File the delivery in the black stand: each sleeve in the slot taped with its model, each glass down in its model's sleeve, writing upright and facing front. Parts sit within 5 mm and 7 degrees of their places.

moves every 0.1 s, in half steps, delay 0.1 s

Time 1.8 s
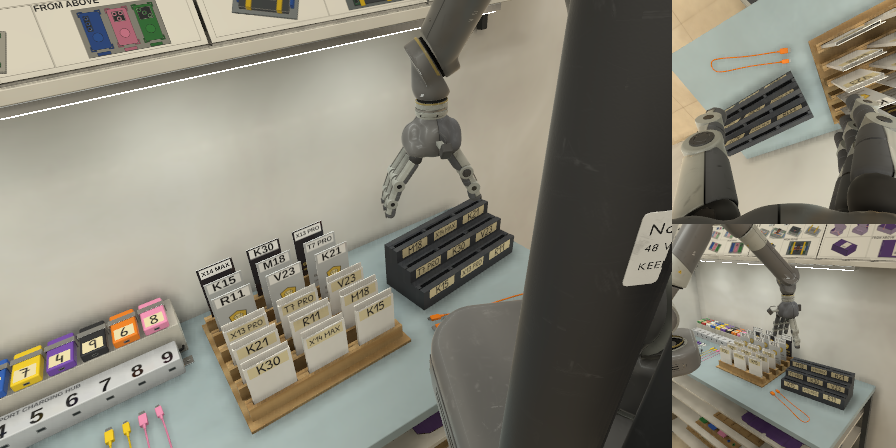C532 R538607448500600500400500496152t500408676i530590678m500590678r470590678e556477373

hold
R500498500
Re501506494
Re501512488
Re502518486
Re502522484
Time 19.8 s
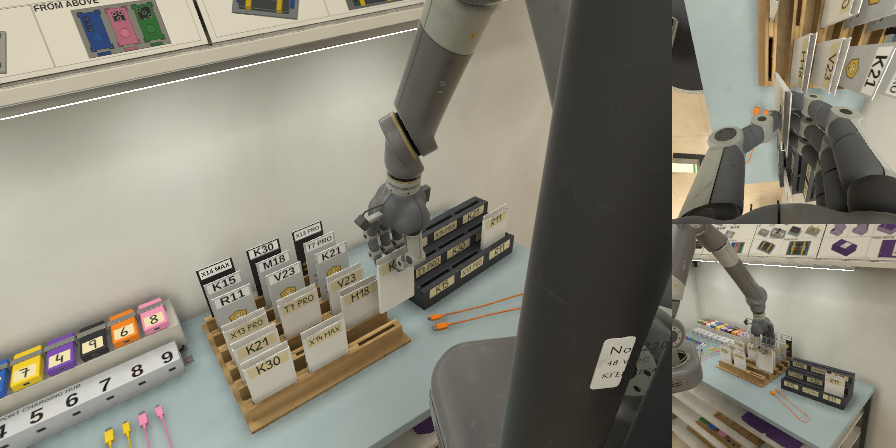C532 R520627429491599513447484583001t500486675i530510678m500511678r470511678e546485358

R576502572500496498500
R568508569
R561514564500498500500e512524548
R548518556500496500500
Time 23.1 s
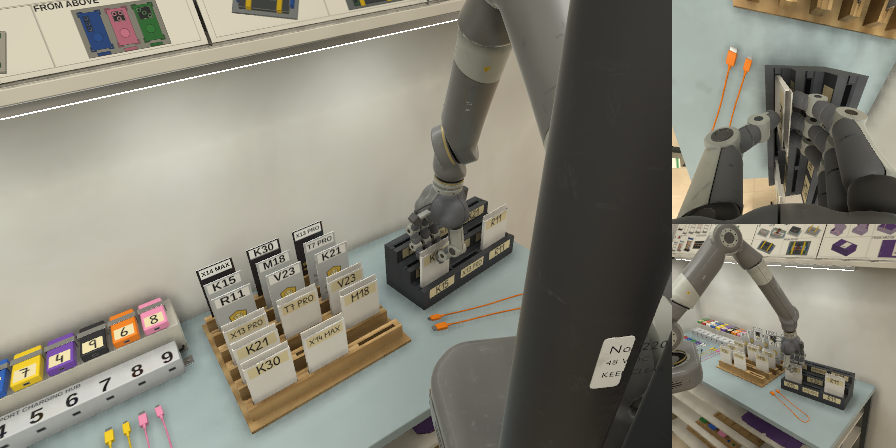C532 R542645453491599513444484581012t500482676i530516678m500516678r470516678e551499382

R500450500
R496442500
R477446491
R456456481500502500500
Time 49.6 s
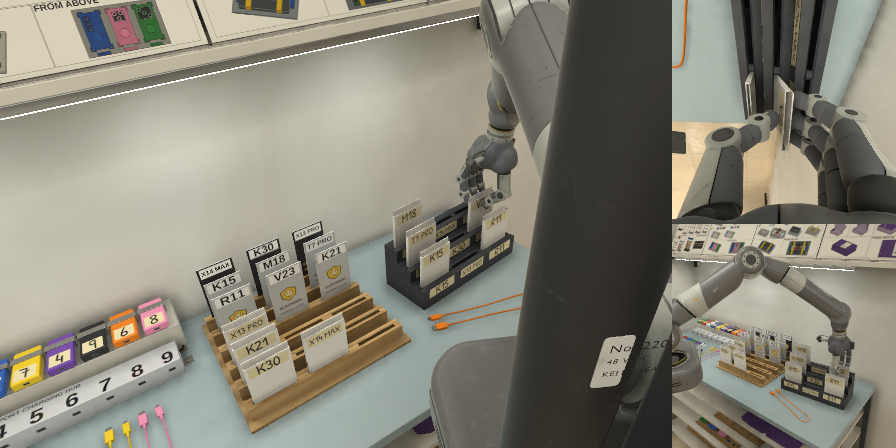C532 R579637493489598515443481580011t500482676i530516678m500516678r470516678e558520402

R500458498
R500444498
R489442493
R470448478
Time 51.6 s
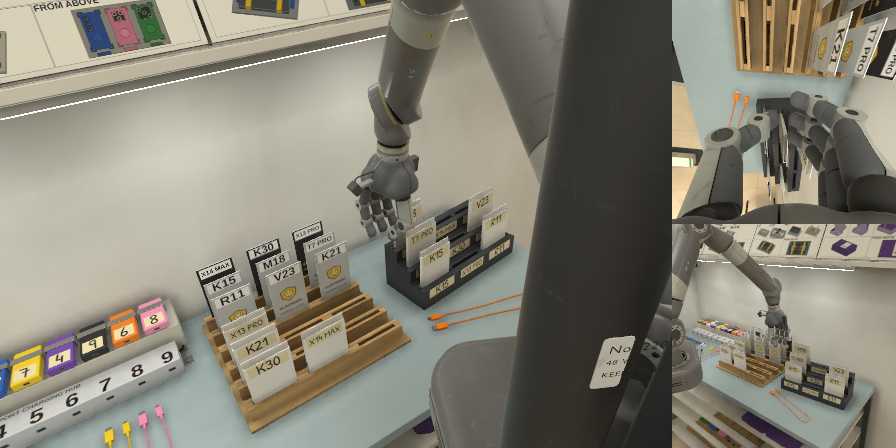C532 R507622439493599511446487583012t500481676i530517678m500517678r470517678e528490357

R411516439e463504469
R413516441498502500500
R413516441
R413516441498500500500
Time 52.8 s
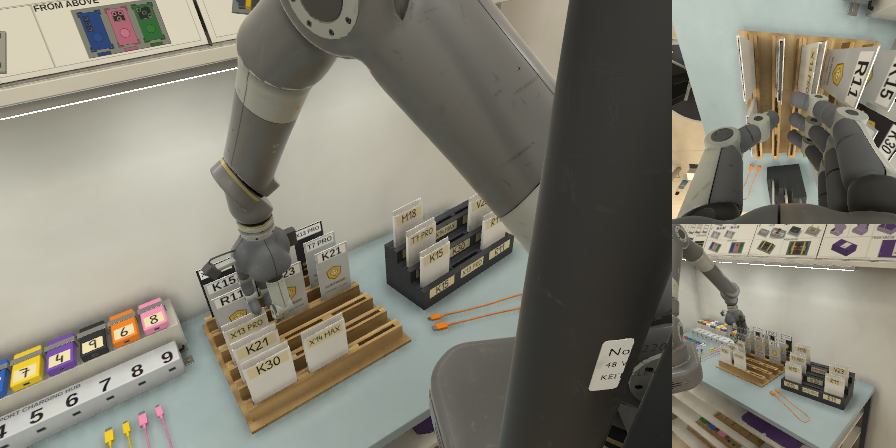C532 R451633401496600508449491585012t500481676i530517678m500517678r470517678e501500338

R463510475
R485504490
R498500498
hold
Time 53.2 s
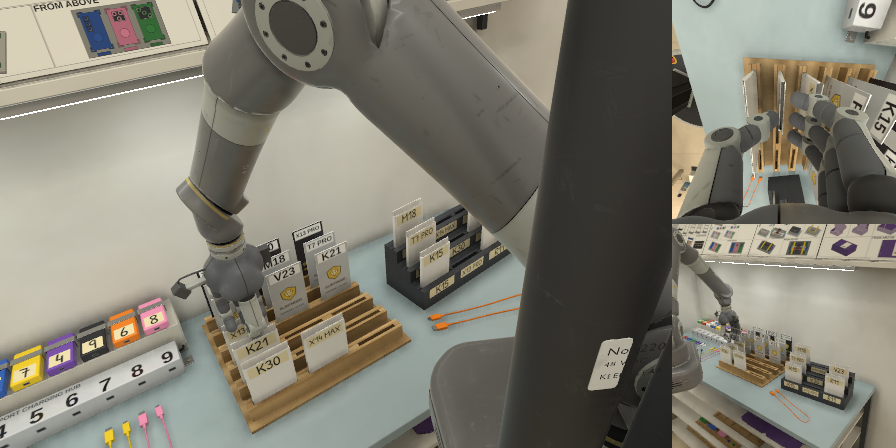C532 R444635396496600507449492585012t500481676i530517678m500517678r470517678e499502336

hold
R502524500502502500500
R502548500504502502500
R500554500
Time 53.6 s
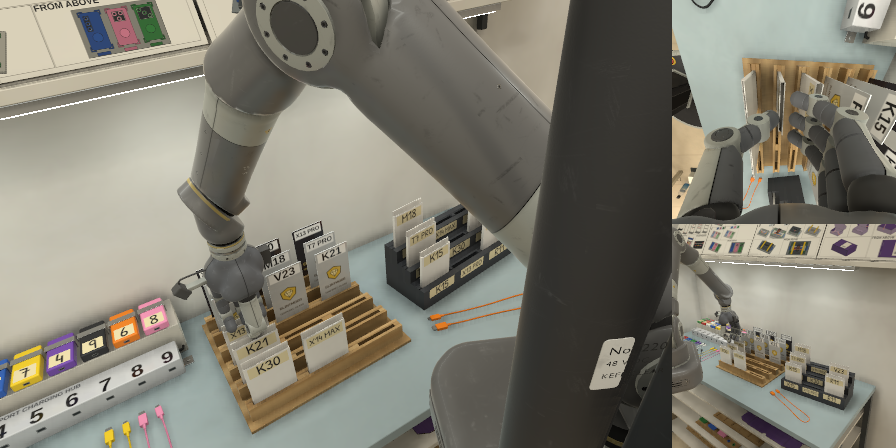C532 R444638396495600508449491586012t500481676i530517678m500517678r470517678e497504337

R500542500
R500522500
R502506500
hold
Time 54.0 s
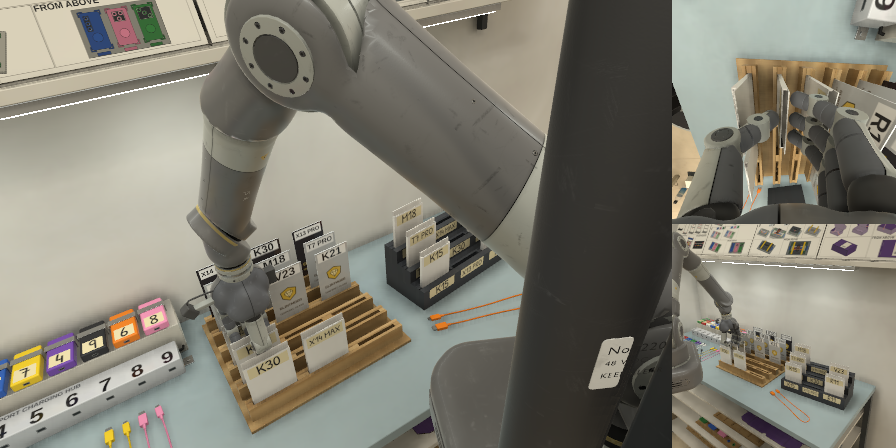C532 R444646396495599509449490586012t500481676i530517678m500517678r470517678e494507339

hold
Rt500505500i500496500m500495500r500496500
Ri500495500r500495500
Rt500505500m500495500r500495500
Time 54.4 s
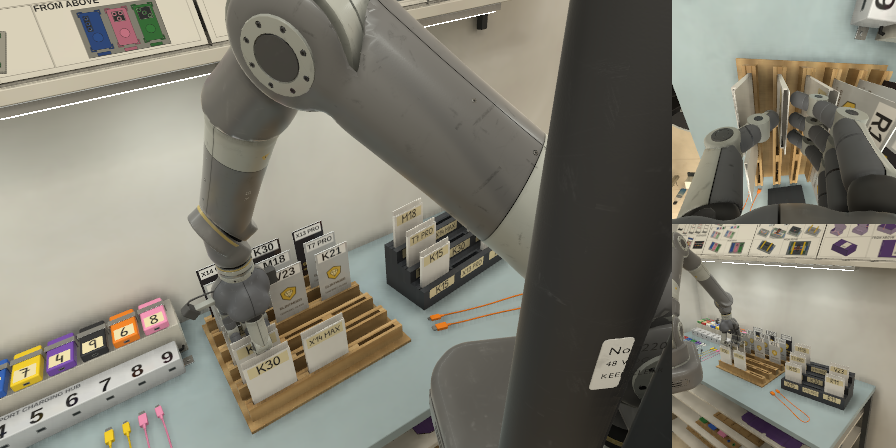C532 R444646396495599509449490586006t500484676i530514678m500514678r470514678e494506339

Rt500506500i500495500m500494500r500495500
Rt500501500i500499500m500499500r500499500
Rt500509496i500496498m500496498r500496498
Rt500517491i500492496m500491496r500491496
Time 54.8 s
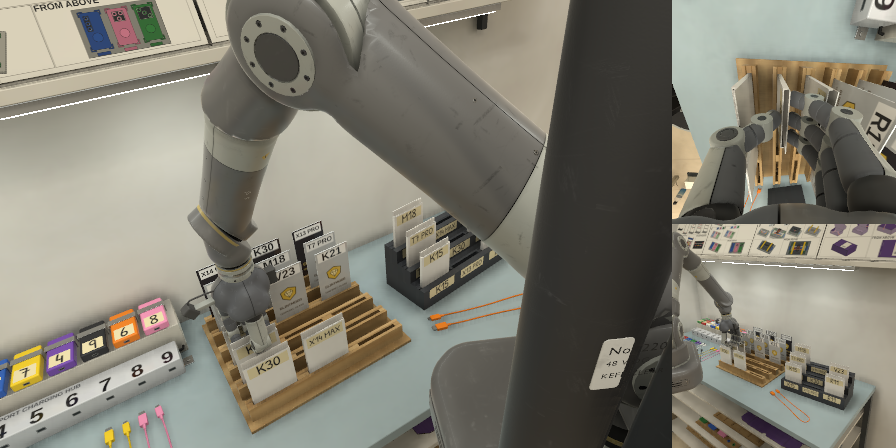C532 R444646396494599509449490586004t500485677i530512678m500512679r470512679e494506339

Rt500523488i500489495m500488495r500488495
R500496500m500488495
R500482500i500488495m500487494r500488495
R500466500
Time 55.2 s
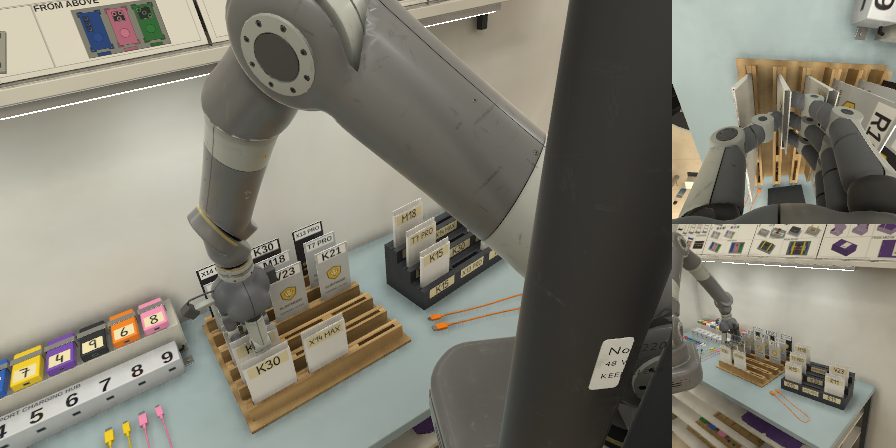C532 R444643396494599509449490586001t500487676i530511678m500511678r470511678e495506338

R502452500m500488495
R504442502
R521436513e532468486
R541434527500498500500
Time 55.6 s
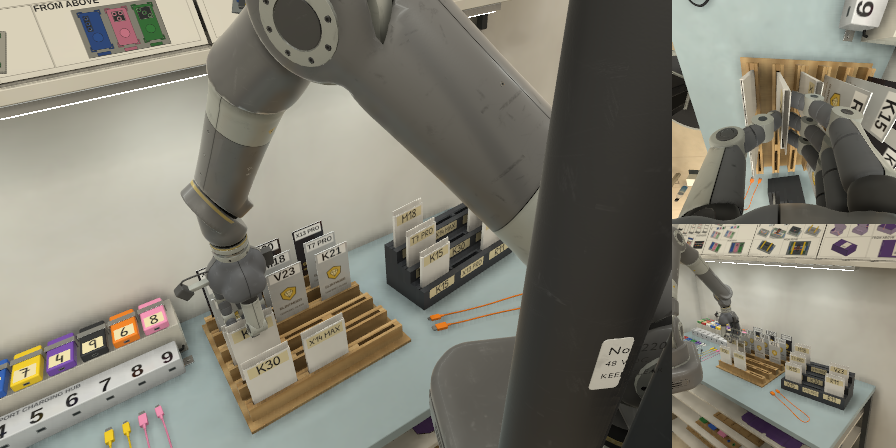C532 R447630398494599509449489585001t500487676i530511678m500511678r470511678e501499335

R562438540
R575444549
R579448550502498500500
R580454552
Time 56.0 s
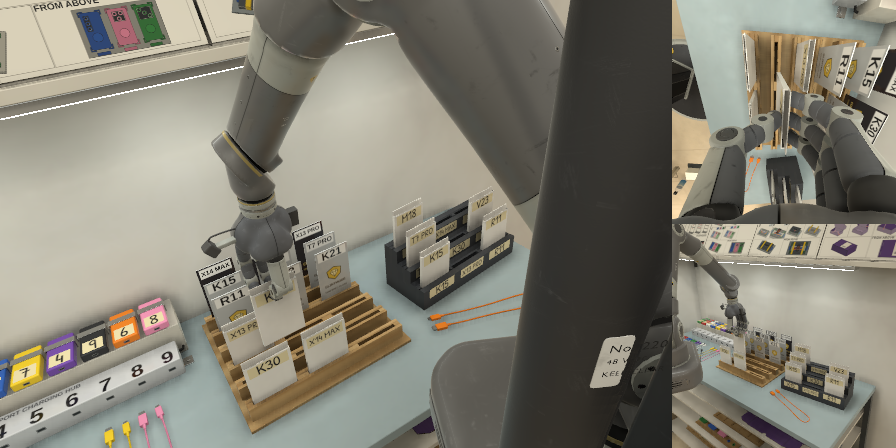C532 R461619407493599510448488585001t500487676i530511678m500511678r470511678e514491338

R584458555
R584460557
R584462555500498498500
R586464555502498500500
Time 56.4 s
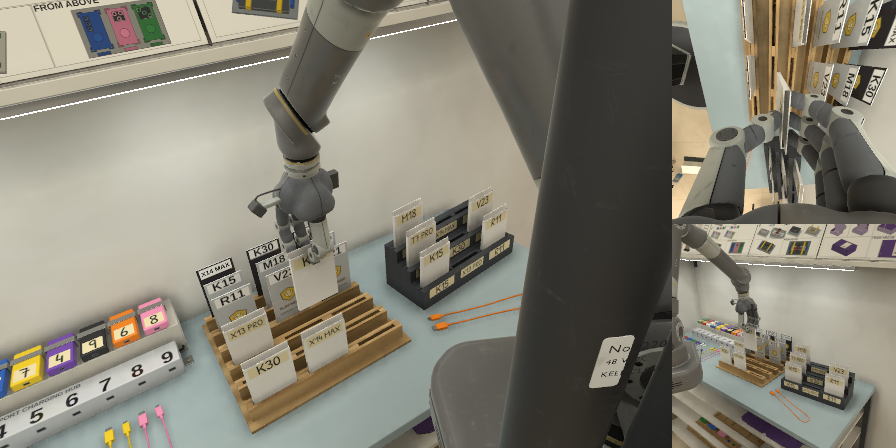C532 R480610420493599510447488584001t500487676i530511678m500511678r470511678e525486341

R586464557e533488508
R586466557502500500500
R584468557
R586468557502498500500
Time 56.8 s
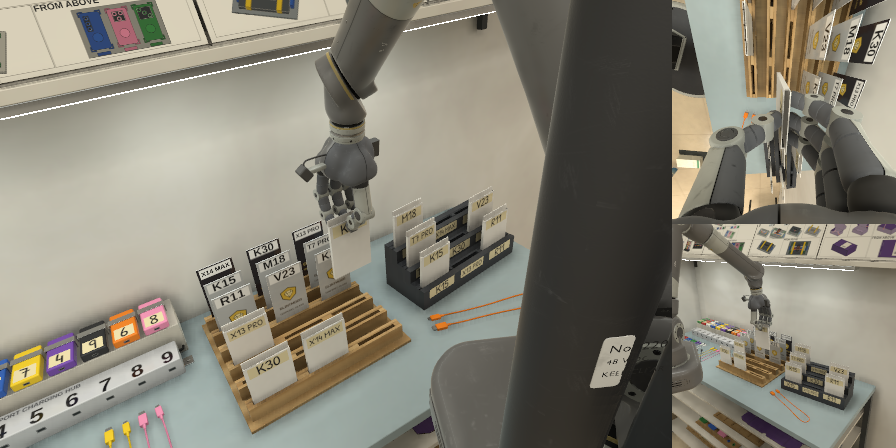C532 R499602432492599512447486584001t500487676i530511678m500511678r470511678e533484344

R586470557502498500500
R588472557504500500500
R586476559504500500500
R587480559
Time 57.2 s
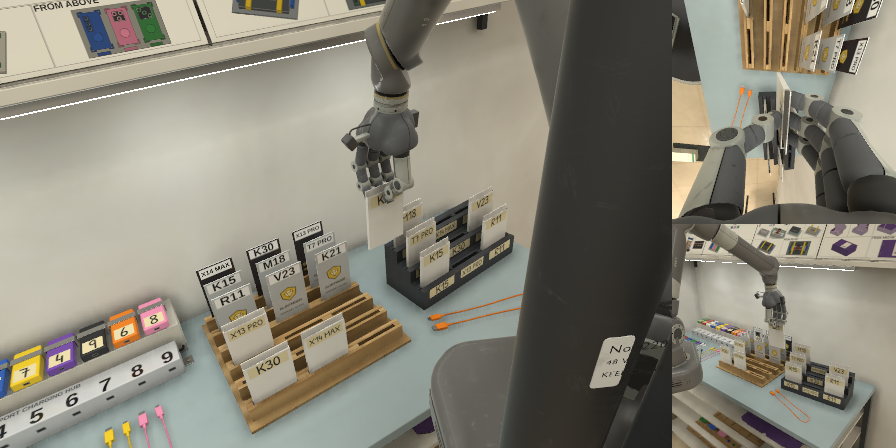C532 R521595447491599514446483583001t500487676i530511678m500511678r470511678e538483348

R589486561504498500500
R587490563504498502500e507512539
R585494565504500502500e504518547
R585498567506500503500e510520552
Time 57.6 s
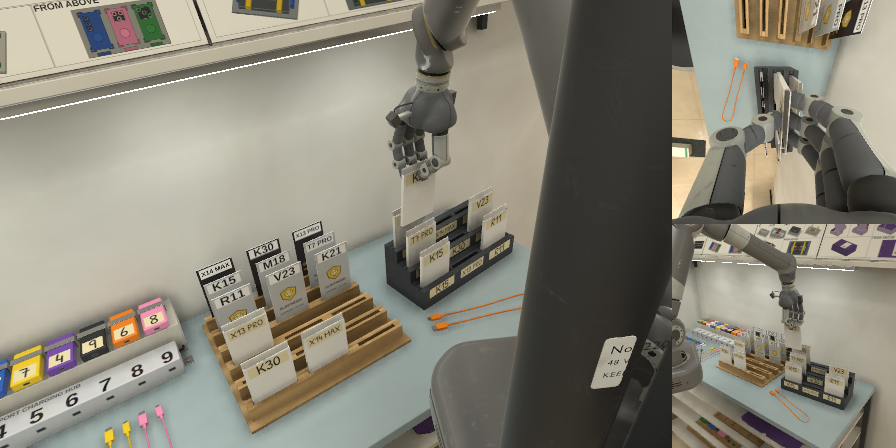C532 R540593461489598516446481582001t500487676i530511678m500511678r470511678e540486358

R582504570506498503500e513524558
R578512572506498503500e514530566
R569522579506500503500e515540572
R561530582506500503500
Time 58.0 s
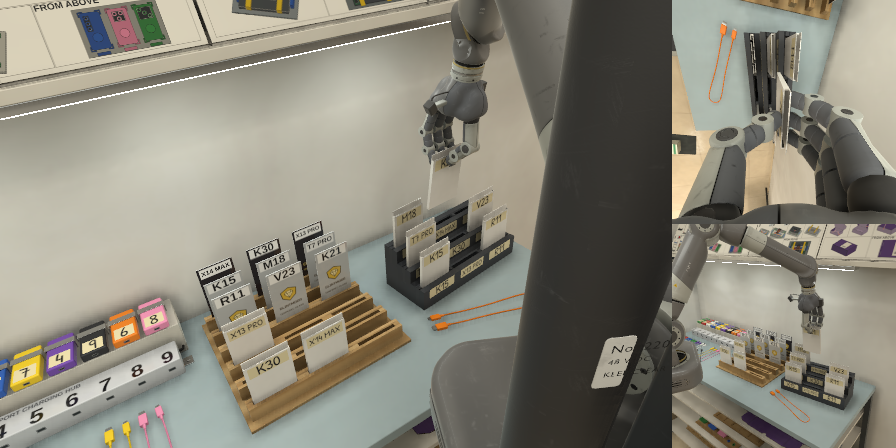C532 R556597478487597519445477580001t500487676i530511678m500511678r470511678e543494373

R559542578
R560552570502498500500
R557554563500498498500
R548550556498500496500
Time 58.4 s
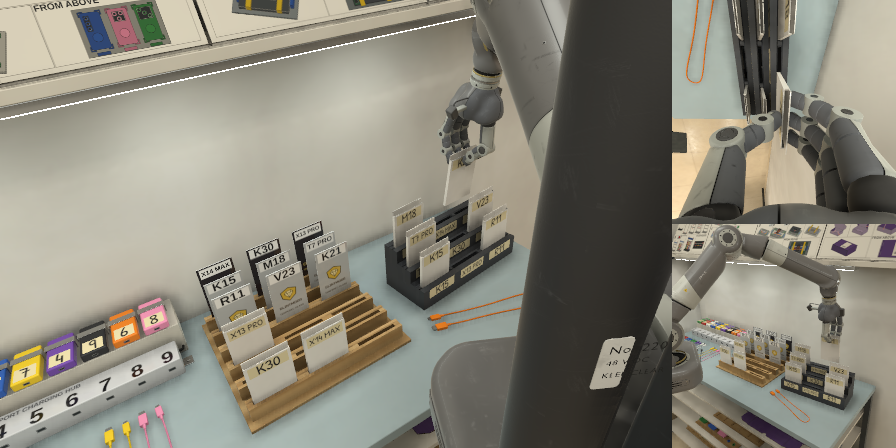C532 R568607492486597518444477580001t500487676i530511678m500511678r470511678e549507390

R536538551497500496500
R523524543495500495500
R511512526
hold
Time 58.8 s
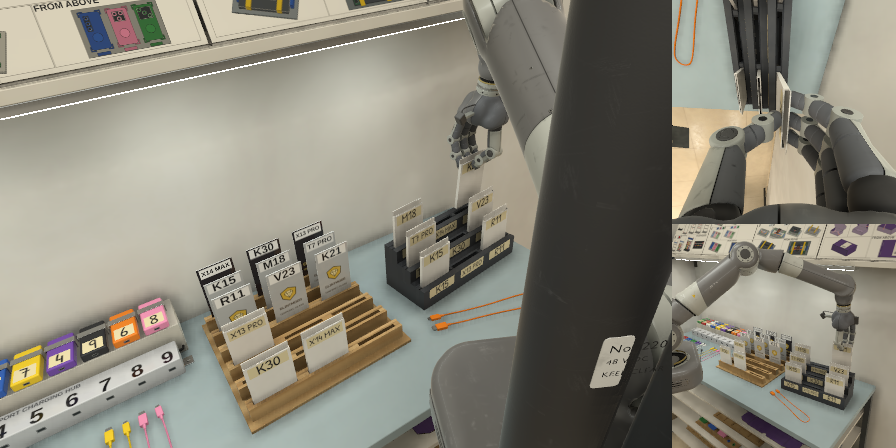C532 R574613501489598514443482581001t500487676i530511678m500511678r470511678e553518400

hold
hold
R500510502
R500522502
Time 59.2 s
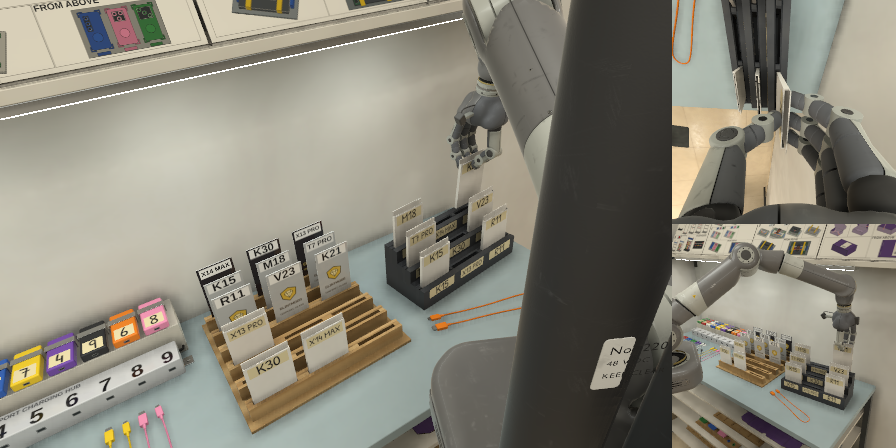C532 R574613501489598515444482580001t500487676i530511678m500511678r470511678e552518400

R500530502
R498534504
R495542505e492522513
R495548507
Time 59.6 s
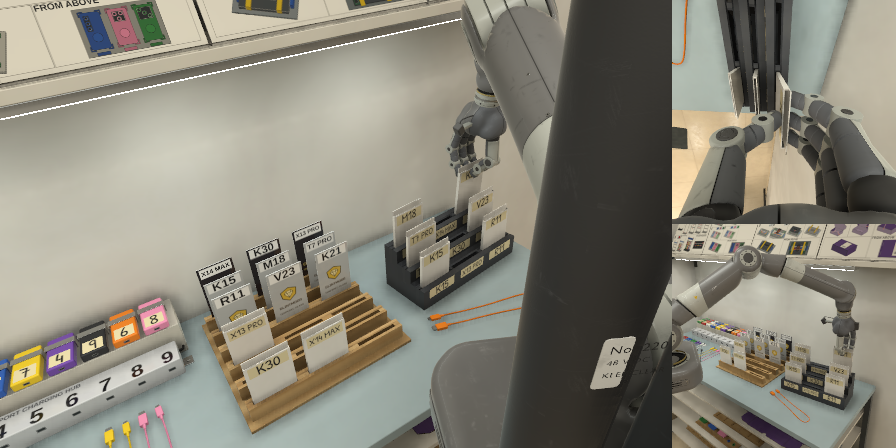C532 R573623502489598515444482581001t500487676i530511678m500511678r470511678e552522402

R495538505
R500524502
R500510500
hold
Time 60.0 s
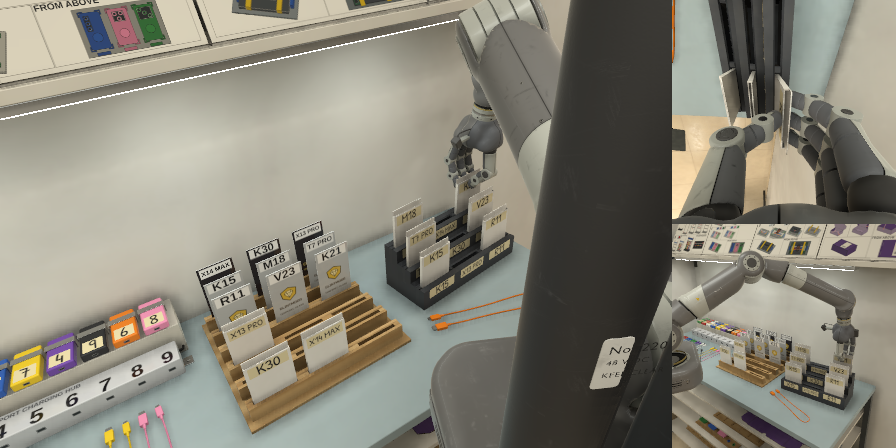C532 R573627502490598515444482580001t500487675i530511678m500511678r470511678e552525404

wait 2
Rt500516493i500491497m500490496r500490496
Rt500506498i500497499m500497499r500497499
Rt500499500i500501500m500501500r500501500
Rt500498500i500502500m500502500r500502500
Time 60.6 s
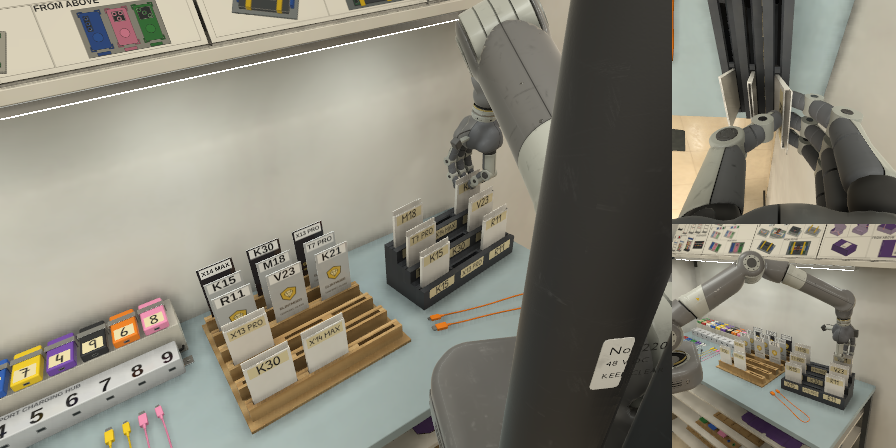C532 R573627502490598515443482580004t500485676i530513678m500513679r470513679e552525404

Rt500497500i500503500m500503500r500503500
Rt500497500i500503500m500503500r500503500
Rt500497500
Rm500502500
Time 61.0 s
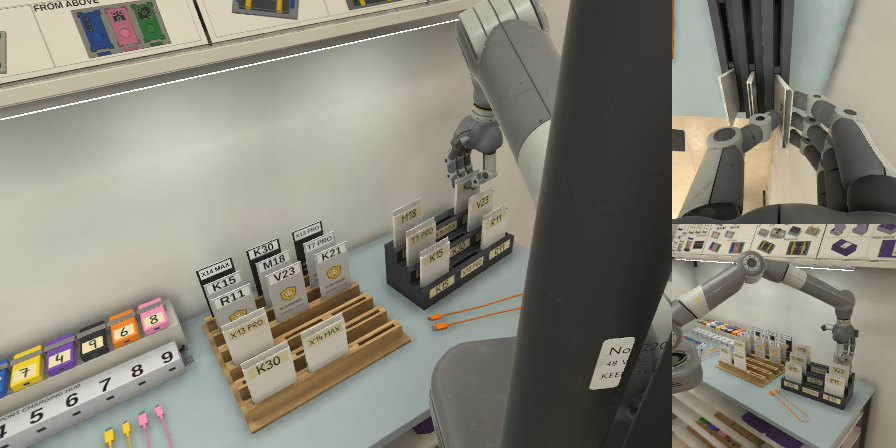C532 R573627502489598515444482580011t500482676i530516678m500516679r470516679e552525404

Ri500501500
Rt500499500
R500496500
R500482500
R500466500
R500452500
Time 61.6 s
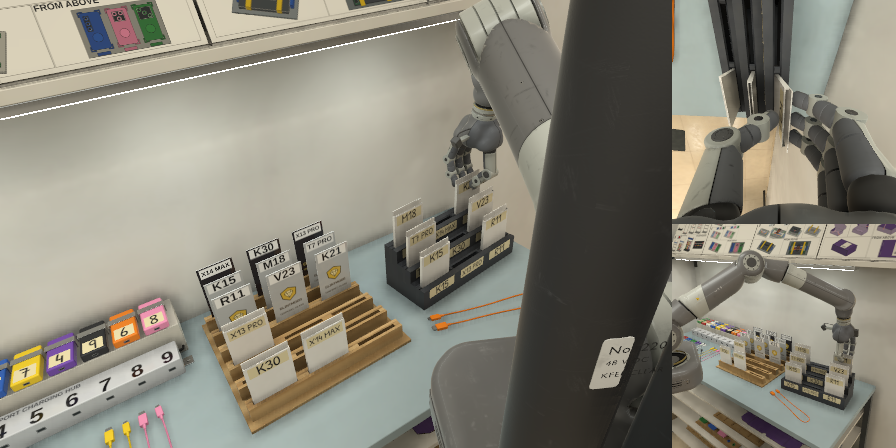C532 R573625503490598515443482580012t500481676i530516678m500517679r470516679e552523403

R498444498
R486454482502500502500
R470468464
R448480447502500502500
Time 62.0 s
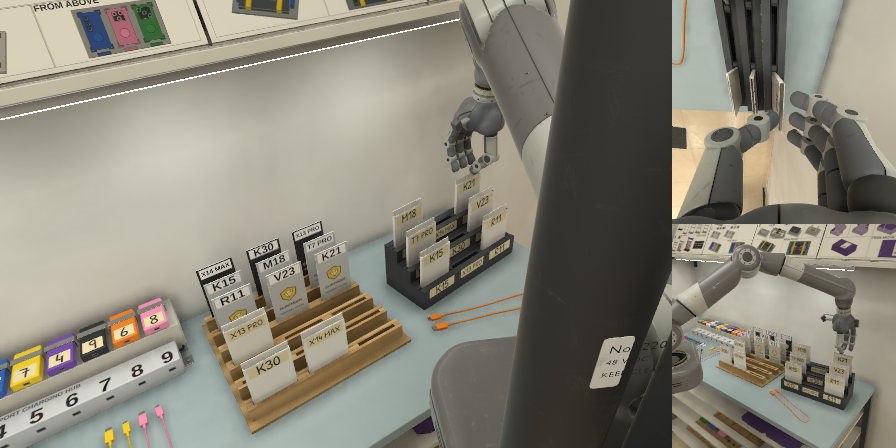C532 R571615500489598516444480580012t500481676i530517678m500517679r470516679e550515397

R431488437504502502500e456444444
R421496434e453448440
R418498432e459454443
R415502433e460460445
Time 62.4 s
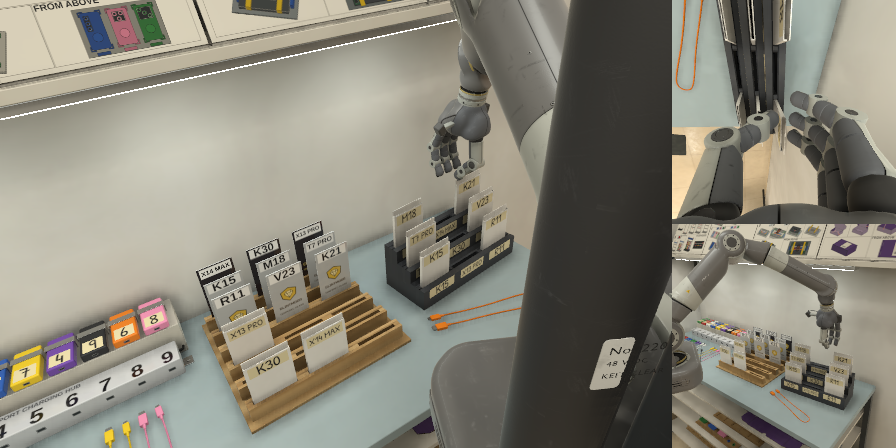C532 R555612486487597519445477580012t500481676i530517678m500517679r470516679e541503384

R413504435498502500500e462468445
R411504437e466472448
R413506439e468476450
R413508439e468480452
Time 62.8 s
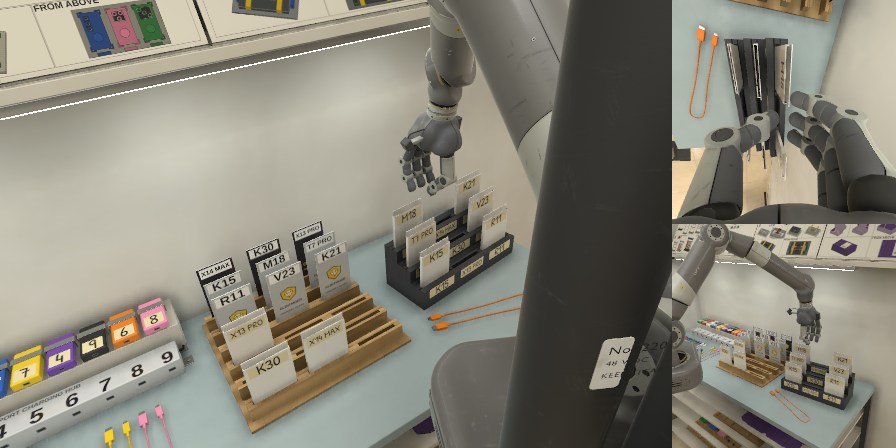C532 R533613470488597519446477581012t500481676i530517678m500517679r470516679e533496372

R413510439498502500500e469484454
R413510439e471486456
R413512439e471490458
R413516439e469494460
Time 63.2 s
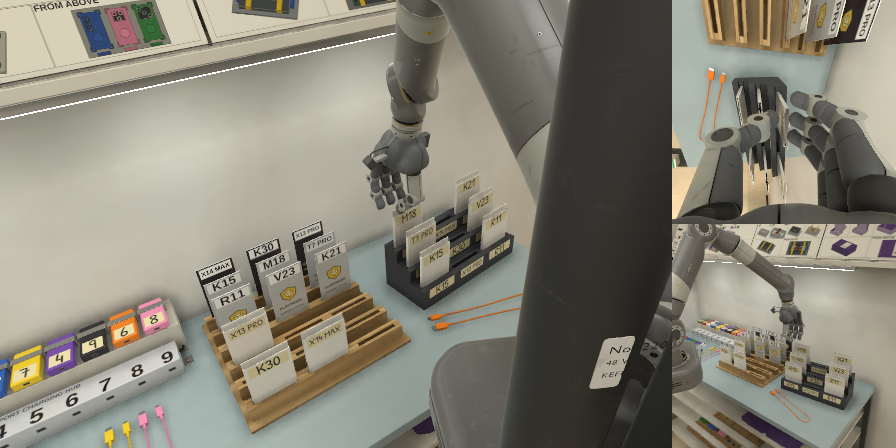C532 R514616456488598519446478581012t500481676i530517678m500517679r470516679e526493362

R413518441498502500500
R413518441
R413518441
R413520441500502500500
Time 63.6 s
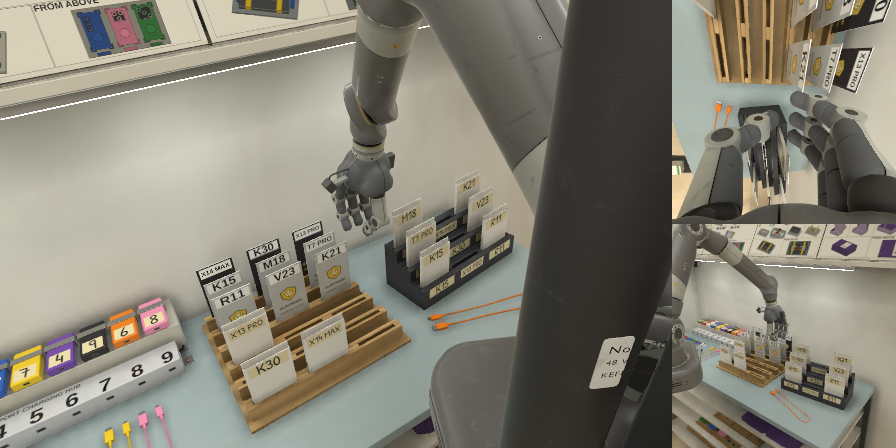C532 R494620443489598518447479582012t500481676i530517678m500517679r470516679e519493353

R411522441
R413522441
R413522441500500502500e458514463
R412520443502502502500e456516462
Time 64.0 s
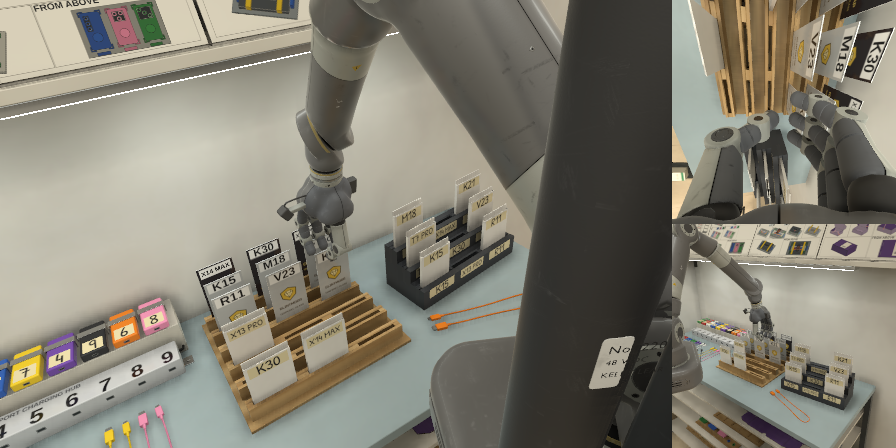C532 R477624431489598518448479583012t500481676i530517678m500517679r470516679e510495346

R412522443e458518465
R412524443e458524465
R412524445
R410524447
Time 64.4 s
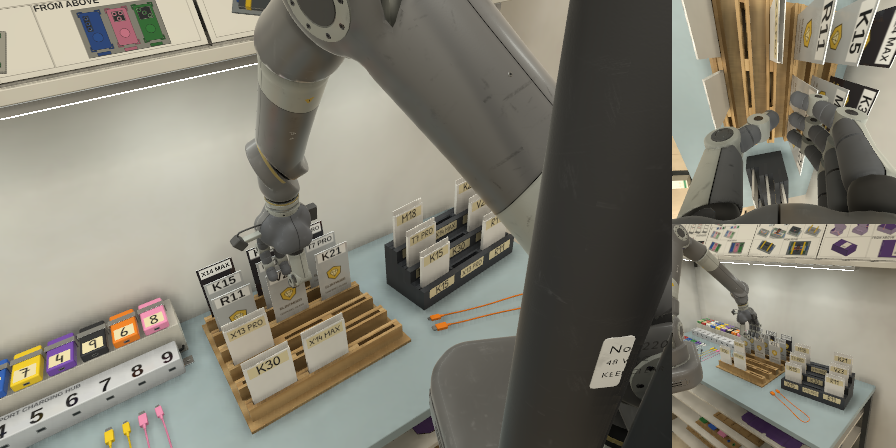C532 R454630417489598519449478583012t500481676i530517678m500517679r470516679e500500337

R414526449500502502500
R428524461
R447518473
R473510487
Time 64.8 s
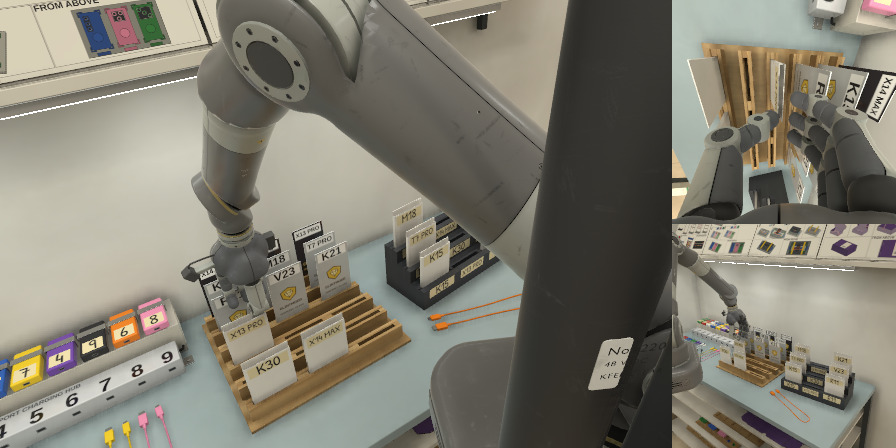C532 R439635409489597519450478584012t500481676i530517678m500517679r470516679e492507332

R493502495
hold
hold
hold
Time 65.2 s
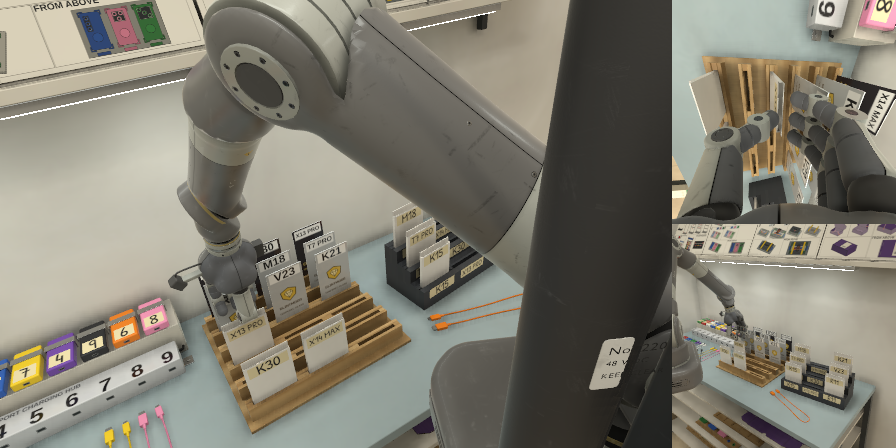C532 R437636408488597519450478584012t500481676i530517678m500517679r470516679e492507332

hold
R500526502
R500550502
R500554502
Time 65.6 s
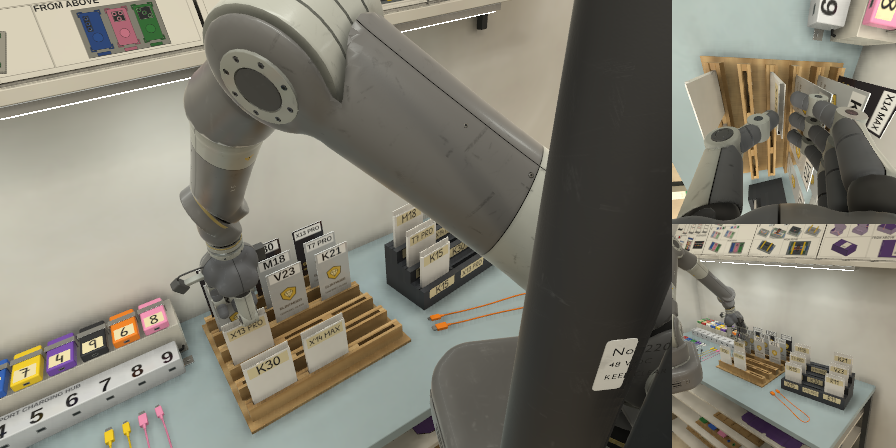C532 R437641408488597519450478584012t500481676i530517678m500517679r470516679e490510334

R500542500
R502522498
hold
hold
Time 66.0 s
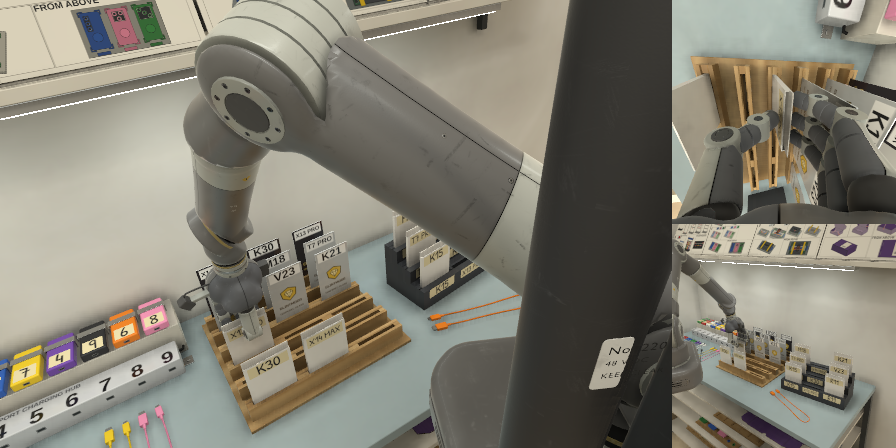C532 R437647408488597519450478584012t500481676i530517678m500517679r470516679e488513336

hold
hold
hold
hold
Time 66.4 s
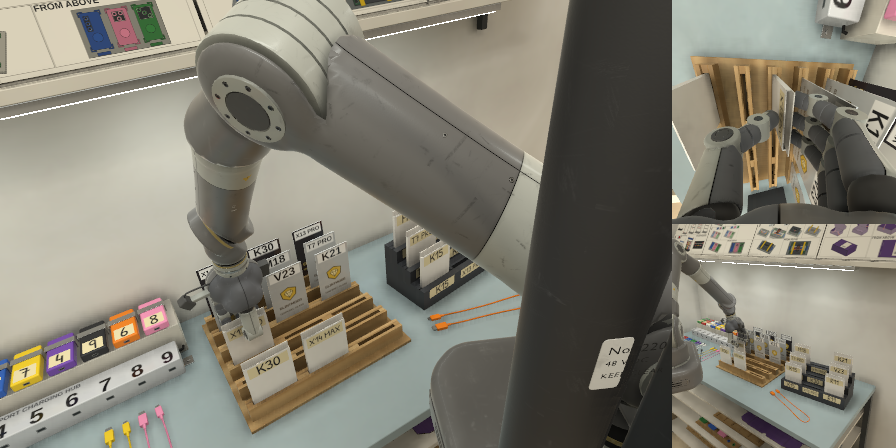C532 R437647408488597519450477584012t500481676i530517678m500517679r470516679e488513336

hold
hold
hold
Rt500505500i500495500m500495500r500495500
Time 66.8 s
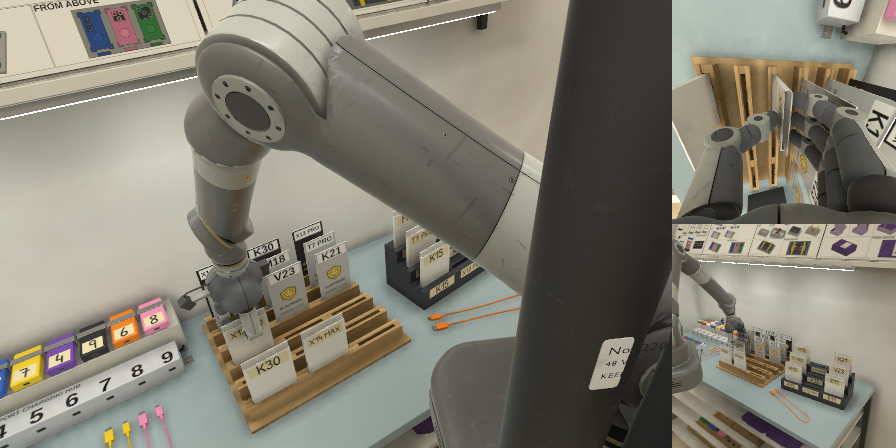C532 R437647408488597519450477584012t500481676i530516678m500517679r470516679e488513336

Rm500494500r500494500
Rt500505500i500495500m500494500r500494500
Rt500501500i500494500m500493500r500494500
Rt500505498i500497499m500497498r500497498
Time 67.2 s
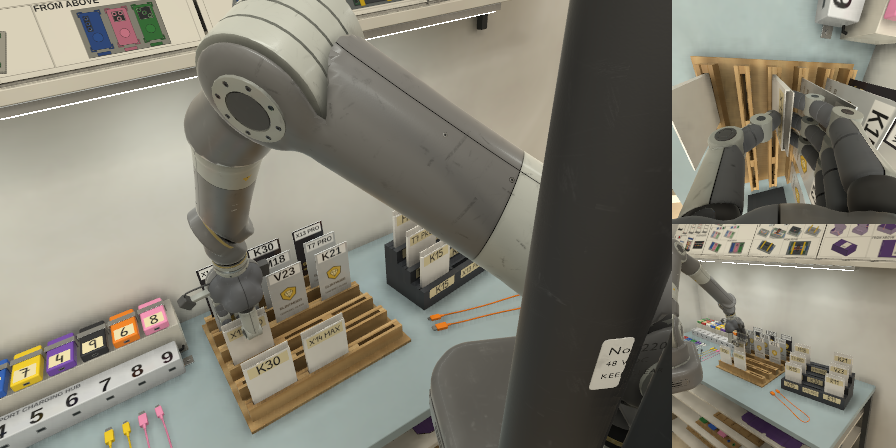C532 R437647408488597519450477584004t500484677i530511679m500511679r470511679e488513336

Rt500514494i500494497m500493496r500493496
Rt500522489i500491495m500490495r500490495
Rt500524488i500489495m500489495r500488495
R500496500m500488495
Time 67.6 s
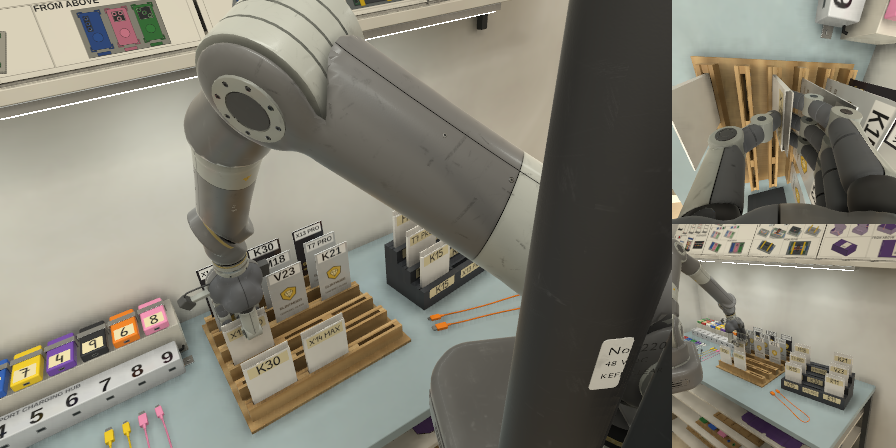C532 R437647408488597519450478584001t500486675i530511678m500511678r470511678e488513336

R500482500t500522489e500496486
R500466500e504488480
R500452498e514478482
R504442502e522472485
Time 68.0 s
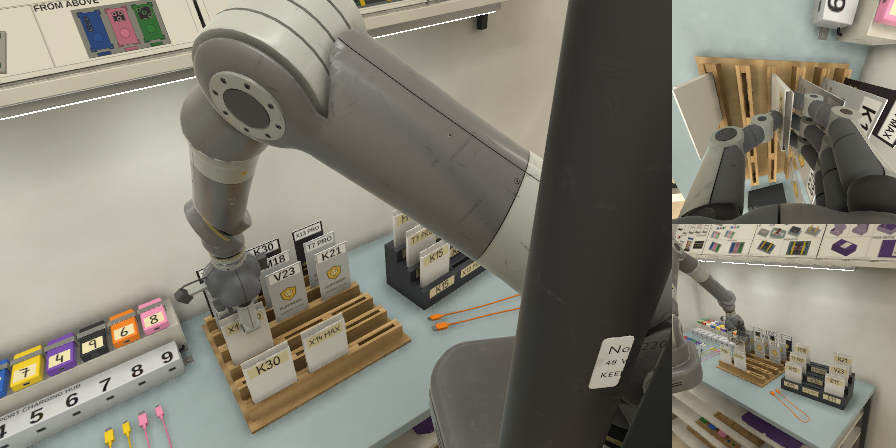C532 R437639408488597519450477584001t500486675i530511678m500511678r470510678e490510332

R523436509e533464492
R546438518500500498500e542458499
R567442526e550456506
R581446532e555454511
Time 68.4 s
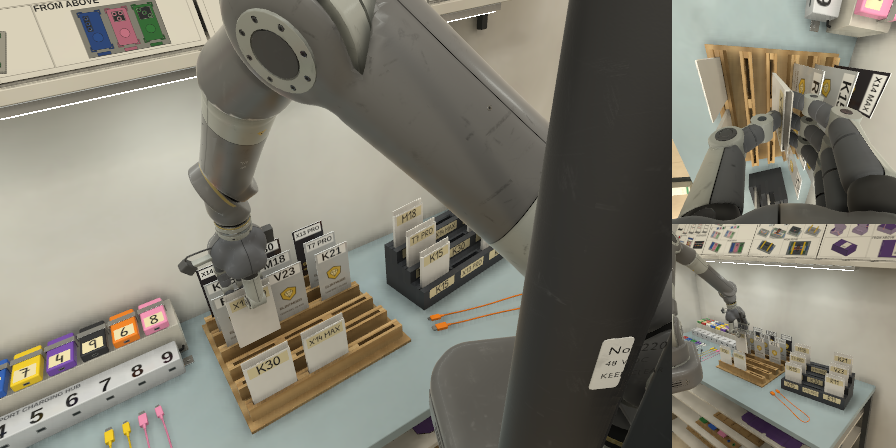C532 R448625412488597520450477583001t500486675i530511678m500511678r470510678e499501332

R591452533498500498500e557456515
R593458533498498498500e556462517
R594462538e556468517
R596464538498500498500e554472517
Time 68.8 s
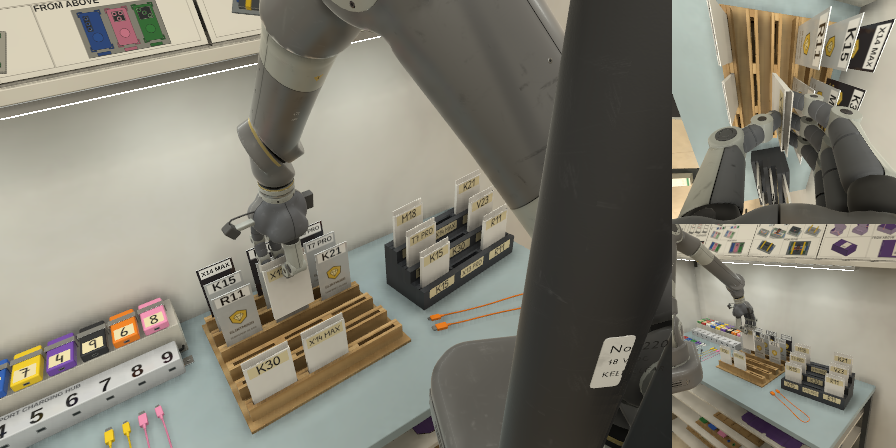C532 R467617419488597519449478583001t500486675i530511678m500511678r470510678e512491335

R596468538e550474518
R596470538498498498500e546478518
R596472538e544482516
R596474538498498498500e542486517
